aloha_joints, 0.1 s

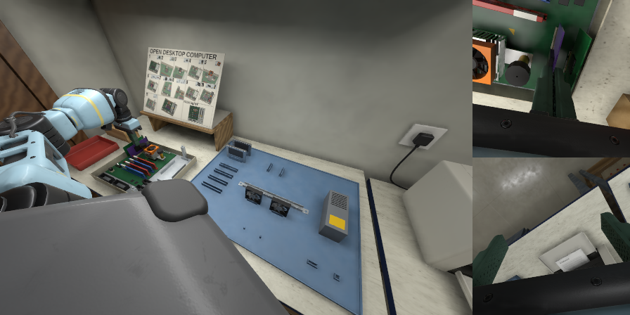R joints 28 117 38 114 -49 108 -140, 331 -373 400, 0 0 -100, 0 100 0, 110. L joints 138 103 -110 58 87 -87 -20, 222 820 74, 0 0 -100, -41 91 0, 1. Torso joints 378. Base. Head 49 41. Camera 180 64 508, 49 56 -66, 75 -66 0
[2.416, 1.806, -1.921, 1.010, 1.515, -1.513, -0.356, 0.01, 0.480, 2.036, 0.671, 1.982, -0.855, 1.884, -2.441, 1.00, 0.378, 0.000, 0.000, 0.000, 0.851, 0.722]

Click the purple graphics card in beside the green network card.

[2.416, 1.806, -1.910, 1.014, 1.509, -1.522, -0.351, 0.00, 0.481, 2.033, 0.670, 1.982, -0.857, 1.885, -2.443, 1.00, 0.378, 0.000, 0.000, 0.000, 0.850, 0.721]
